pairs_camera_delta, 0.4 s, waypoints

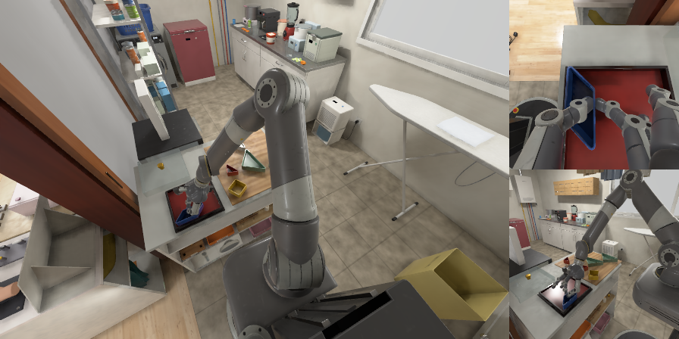R -307 181 830, -47 71 53, -42 -71 57, 0, tips 0 -11 175, 30 97 176, 0 9 177, -30 95 176. Base. Camera 814, 0 -62 -78

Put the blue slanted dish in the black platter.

position x=+1 y=+6 z=+5 rotation rx=+2.6 ry=-1.0 rz=+0.7 thumb thumb_x=+0 thumb_y=+24 thumb_z=-14 index index_x=+0 index_y=+0 index_z=+0 middle middle_x=+0 middle_y=-36 middle_z=-23 ring ring_x=+0 ring_y=+0 ring_z=+0 | base forward=+0 left=+0 turn_left=+0.0
